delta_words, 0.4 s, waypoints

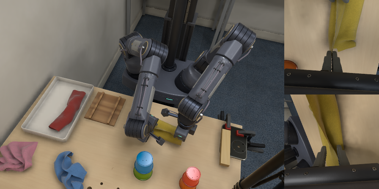R 104 946 607, 36 77 53, -43 64 -64, 26. L 219 914 545, 4 100 8, 44 -9 89, 2. Base. Camera 988, 4 76 64, 100 -6 0

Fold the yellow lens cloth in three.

R right 5 down 2 away 17 tipnear 1 L left 1 open 2 B500499500
